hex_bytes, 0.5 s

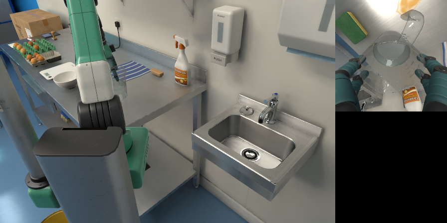R -289 513 1075, 18 98 3, -20 1 98, 104, tips 19 -59 148, 18 61 147, -18 60 147, -18 -58 147. Camera 1586, -3 57 82, 100 6 0

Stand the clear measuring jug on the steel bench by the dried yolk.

92C8949FF8008008004C1800800800800800800800800800800800800
